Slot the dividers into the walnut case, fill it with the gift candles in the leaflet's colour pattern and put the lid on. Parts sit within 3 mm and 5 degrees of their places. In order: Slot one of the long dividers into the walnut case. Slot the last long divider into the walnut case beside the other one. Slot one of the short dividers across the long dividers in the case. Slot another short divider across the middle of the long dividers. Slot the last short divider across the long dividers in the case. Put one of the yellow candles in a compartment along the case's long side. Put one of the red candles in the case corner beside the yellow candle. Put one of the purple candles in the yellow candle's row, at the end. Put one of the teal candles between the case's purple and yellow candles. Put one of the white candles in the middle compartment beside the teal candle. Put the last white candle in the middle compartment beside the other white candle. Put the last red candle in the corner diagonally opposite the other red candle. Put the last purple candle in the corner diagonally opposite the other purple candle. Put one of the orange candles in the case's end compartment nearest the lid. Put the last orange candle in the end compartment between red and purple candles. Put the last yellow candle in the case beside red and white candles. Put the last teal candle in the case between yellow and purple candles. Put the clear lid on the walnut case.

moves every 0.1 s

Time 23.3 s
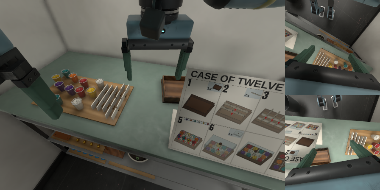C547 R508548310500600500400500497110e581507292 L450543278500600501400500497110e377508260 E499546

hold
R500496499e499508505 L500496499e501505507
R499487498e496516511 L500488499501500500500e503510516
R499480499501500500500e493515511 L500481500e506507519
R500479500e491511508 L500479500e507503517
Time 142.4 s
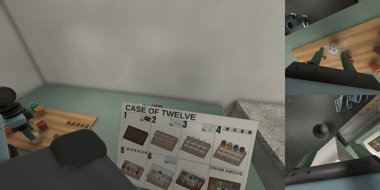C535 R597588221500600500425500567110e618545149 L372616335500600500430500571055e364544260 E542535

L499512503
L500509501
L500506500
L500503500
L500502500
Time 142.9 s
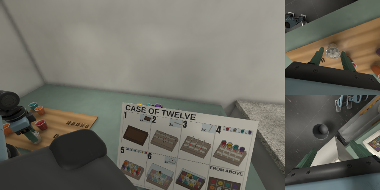C535 R597588221500600500425500567110e618545149 L372620335500600501429499571055e364545261 E542535

hold
L500500500
hold
L500500500500500500480
L500500500
hold
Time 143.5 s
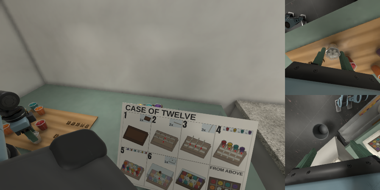C535 R597588221500600500425500567110e618545149 L372621335500600501429499571041e364545261 E542535

hold
hold
L500500500499500500492
hold
hold
L500487500e500500495
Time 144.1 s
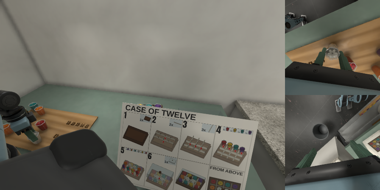C535 R597588221500600500425500567110e618545149 L372621335500600500429500571040e364545262 E542535

L501472500
L505457501
L514452504500501500500
L534467511e500493513
L553488517
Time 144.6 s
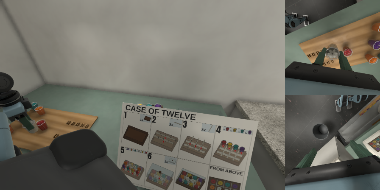C535 R597588221500600500425500567110e618545149 L379602338500600501430499571040e364540262 E542535

L562499521
L563500520e505502545
L563500519e509505550
L563499519500500500500e511507551
L562499520e517508555
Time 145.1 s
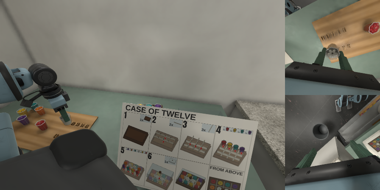C535 R597588221500600500425500567110e619545149 L413601349499600500430499571040e367541287 E542535

L562500520e522510556
L562500520
L562499520
L562500520500501500500
L562500520
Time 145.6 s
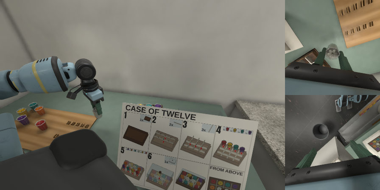C535 R597588221500600500425500567110e618545149 L447601360499600500430500571040e383547317 E542535

L562500520
L563499520
L563499521e556510537
L561499520
L554499518
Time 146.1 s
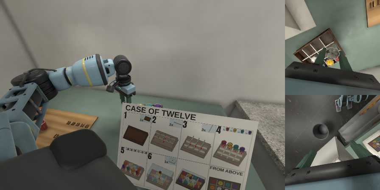C535 R597588221500600500425500567110e618545149 L481601371499600500430500571040e412554339 E542535

L544501514
L529504510
L515507505
L505509502
L501509501
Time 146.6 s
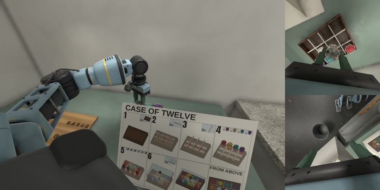C535 R597588221500600500425500567110e618545149 L495604375500600500430500571040e426557344 E542535

L500506500
L500503500
hold
hold
hold
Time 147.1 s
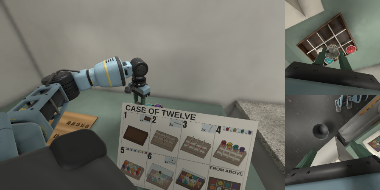C535 R597588221500600500425500567110e618545149 L495606376500600500430500572040e426557344 E542535

L500509501
L500518501
L500523500
L500524500
L500522500
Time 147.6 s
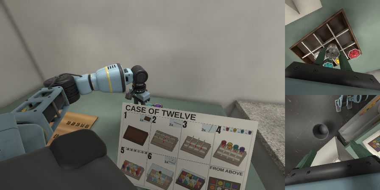C535 R597588221500600500425500567110e618545149 L495616376500600500430500572040e426561343 E542535

L500517500e500502500
L499512500
L499508500
L500505500
L500503500
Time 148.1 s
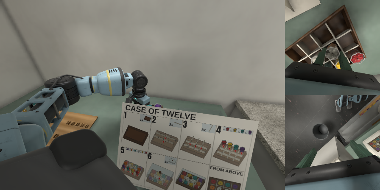C535 R597588221500600500425500567110e618545149 L495621376500600500430500572040e426562343 E542535

hold
L500500500
hold
hold
L500500500500500500515
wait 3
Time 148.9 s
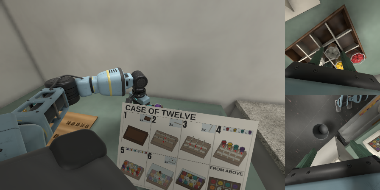C535 R597588221500600500425500567110e618545149 L495622376500600500430500572055e426562343 E542535

hold
hold
L500487500
L498474500
L487465498
L472465495
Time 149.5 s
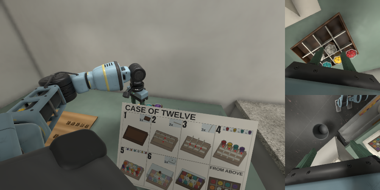C535 R597588221500600500425500567110e618545149 L491610375500600500430500572055e423559343 E542535

L454477493
L442492490
L437500489
L437501489
L437501489
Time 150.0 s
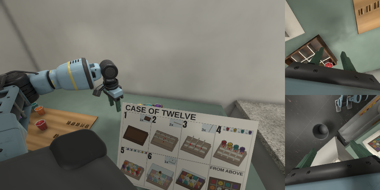C535 R597588221500600500425500567110e618545149 L463606370500600501430499572055e397553330 E542535

L437500489
L437500490
L436500490499499499500e465485458
L436500490
L437501490
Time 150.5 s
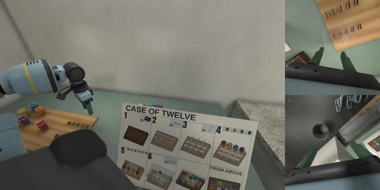C535 R597588221500600500425500567110e619545149 L425607364501600500430501571055e377545308 E542535

L437501490
L437500490e483491461
L437500490e486494463
L437500490e489495467
L437500490e491496471
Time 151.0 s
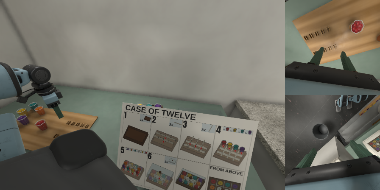C535 R597588221500600500425500567110e618545149 L391606358501600500430501571055e368539287 E542535

L438501490e494497476
L442503491e496500481
L450506492
L470512496501500500500
L490517499
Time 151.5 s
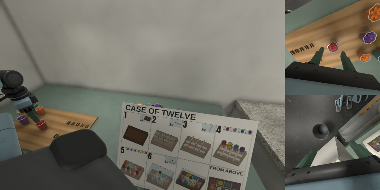C535 R597588221500600500425500567110e619545149 L366610354501600500430501571055e366540278 E542535

L500515500
L501510500
L500506500
L500503500
hold
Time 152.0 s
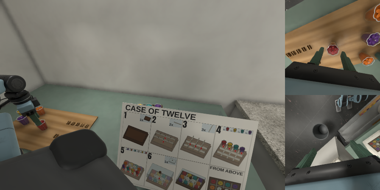C535 R597588221500600500425500567110e618545149 L366614354501600500430500571055e365541279 E542535

hold
L500508501500500501500
L500515501
L500515501
L500511501
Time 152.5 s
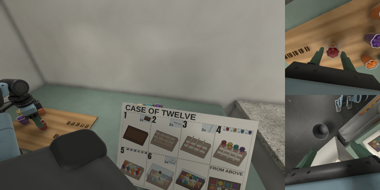C535 R597588221500600500425500567110e618545149 L366619354500600500430500571055e366542280 E542535

L500507500
L500504500
hold
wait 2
L500500500500500500480
hold
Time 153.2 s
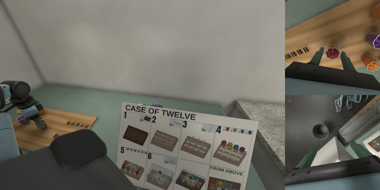C535 R597588221500600500425500567110e618545149 L366621354500600500430500571055e366542281 E542535

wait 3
L500500500500500500492
hold
hold
L500487500
L500472500
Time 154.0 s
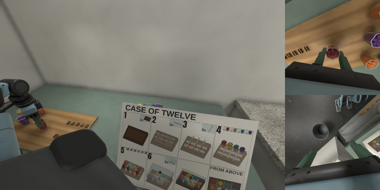C535 R597588221500600500425500567110e618545149 L366617354500600500430500571040e366541281 E542535

L505457499e499492492
L514452500
L534467501
L555487502
L565498503
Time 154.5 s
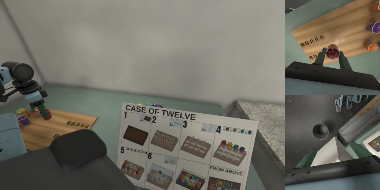C535 R597588221500600500425500567110e619545149 L381602355499600500430499571040e366537280 E542535

L566500502e505503522
L566500502e506507526
L565499502
L565499502499500500500
L565500502
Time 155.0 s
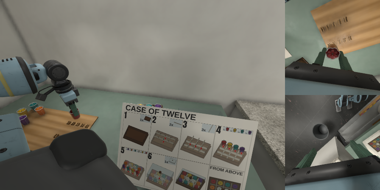C535 R597588221500600500425500567110e619545149 L416601357499600500430499571040e371539295 E542535

L565500502
L565500503
L565500503
L565500503
L565499503500501500500
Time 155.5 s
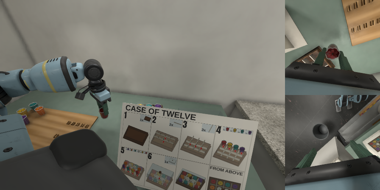C535 R597588221500600500425500567110e618545149 L455602358499600500430500571040e385547320 E542535

L565499503
L566500502e550517538
L565500503
L565499503
L565500502
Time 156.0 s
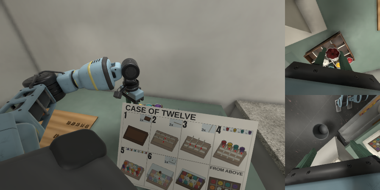C535 R597588221500600500425500567110e618545149 L491602360499600499430500571040e414557340 E542535

L565499503
L564499503
L556500502
L546501501e545498504
L530504502
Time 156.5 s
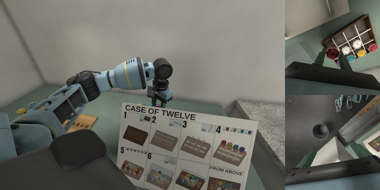C535 R597588221500600500425500567110e618545149 L521602361499600499430500571040e445559346 E542535

L515507502
L505509501
L501508500
L500506500
L500504500
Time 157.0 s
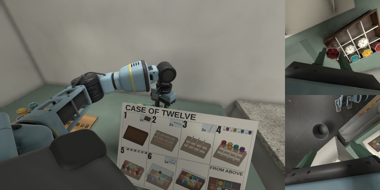C535 R597588221500600500425500567110e618545149 L523606361500600499430500571040e449561346 E542535

hold
hold
hold
L500508500501500500500
L500518499
L500525499
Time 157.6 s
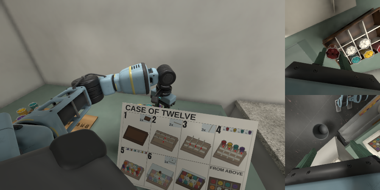C535 R597588221500600500425500567110e618545149 L523610361500600500430499571040e448563346 E542535

L500526500
L500523500
L500518500
L500513500
L500509500
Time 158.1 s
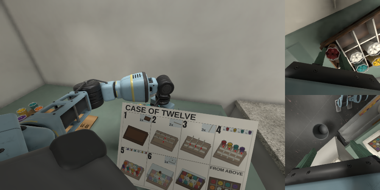C535 R597588221500600500425500567110e618545149 L523620361500600500430499572040e448567345 E542535

L500505500
L500503500
hold
hold
L500500501
L500498501
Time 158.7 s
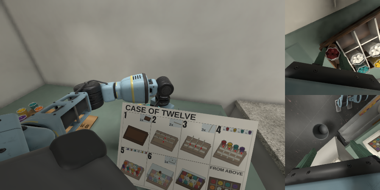C535 R597588221500600500425500567110e618545149 L523622361500600500430500572040e448568345 E542535

L501499502
L501500502
hold
hold
hold
L500500500500500500515
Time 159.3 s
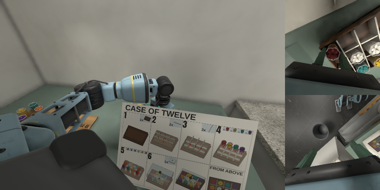C535 R597588221500600500425500567110e618545149 L523622362500600500430500572040e449568345 E542535

hold
hold
hold
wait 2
L500487500
L498473500
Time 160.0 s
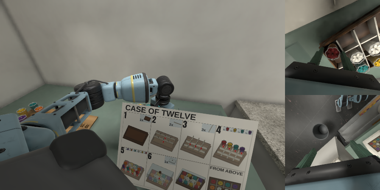C535 R597588221500600500425500567110e618545149 L523620362500600500430500572055e449567345 E542535

L486463500e487482503
L472463500e473481502
L454476501
L441493500
L434500501
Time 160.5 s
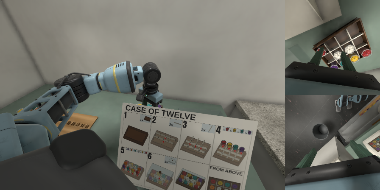C535 R597588221500600500425500567110e618545149 L505606362500600501430499571055e431561344 E542535

L434500501
L435501500
L436501500
L435500501
L435500501
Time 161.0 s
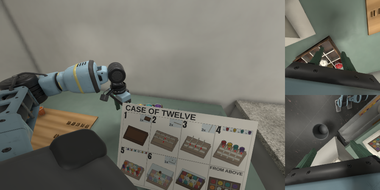C535 R597588221500600500425500567110e618545149 L470606362500600501430499572055e399554331 E542535

L435500500
L435501500
L435500501500499500500e464483459
L435500501e470483459
L436500501e475484461
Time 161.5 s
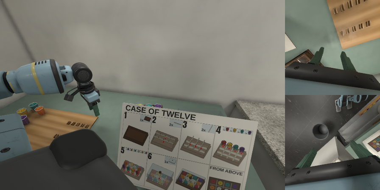C535 R597588221500600500425500567110e618545149 L434606363500600501430499571055e378543310 E542535

L435501501e480486464
L436500502e484489467
L435501501500500500500e488491471
L435500501e490493474
L435500502e493496480
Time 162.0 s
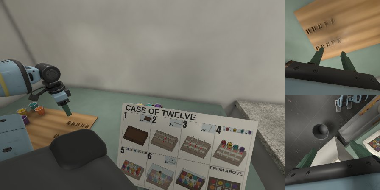C535 R597588221500600500425500567110e618545149 L402606363500600500430500571055e370538292 E542535

L435501502e495498484
L436500501e496500488
L435500501e497502493
L435500501
L435500502
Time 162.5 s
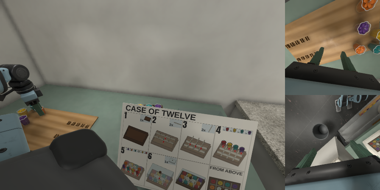C535 R597588221500600500425500567110e618545149 L367607363500600500430500571055e368538287 E542535

L435501502
L440503502
L448505502
L469511502
L489516501
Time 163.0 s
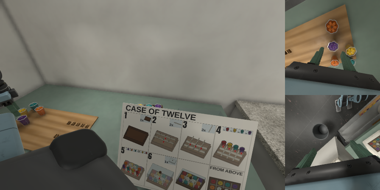C535 R597588221500600500425500567110e619545149 L335609363501600500430501571055e370544296 E542535

L499515501
L500511501
L501507501
hold
L500501500
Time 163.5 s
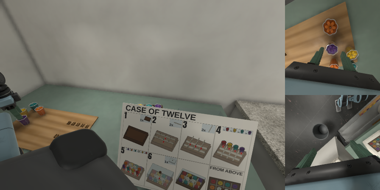C535 R597588221500600500425500567110e619545149 L334614363500600500430500571055e371546297 E542535

hold
hold
L501507500
L502514499
L502515499
L501511499
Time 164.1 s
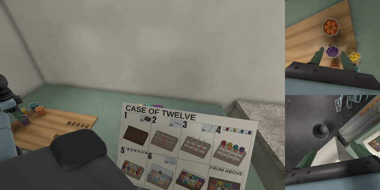C535 R597588221500600500425500567110e619545149 L335618363500600500430500571055e371547297 E542535

L500507500
L500504500
hold
hold
hold
L500500500500500500480
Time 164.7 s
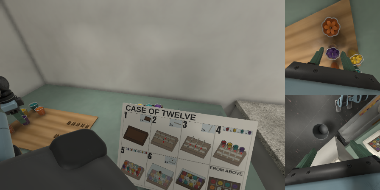C535 R597588221500600500425500567110e619545149 L335621363500600500430500571055e371548297 E542535

hold
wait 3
L500500500500500500492
hold
hold
L500486500
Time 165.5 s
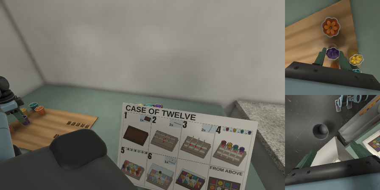C535 R597588221500600500425500567110e619545149 L335621363500600500430500571040e371548297 E542535

L501471500
L507458499
L518454499500501499500
L536469499
L552489499
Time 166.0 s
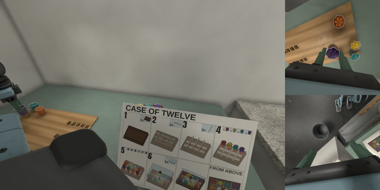C535 R597588221500600500425500567110e619545149 L346602363500600500430500572040e369539291 E542535

L562499499
L567500499e498496489
L568500498
L568500498500500499500
L568501498
